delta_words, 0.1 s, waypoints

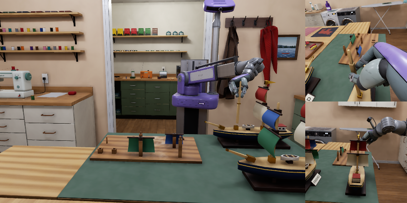R 402 167 954, -8 70 -71, -99 0 11, 0, tips 16 41 122, 17 59 122, 7 32 70, -8 29 65, -17 31 56. Base. Camera 406, 0 20 98, 100 0 0

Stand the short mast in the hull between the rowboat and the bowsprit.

R left 2 down 4 near 1 tipaway 0 open 1t502514494i502487496m500500500r500499499l501500501 B500500500
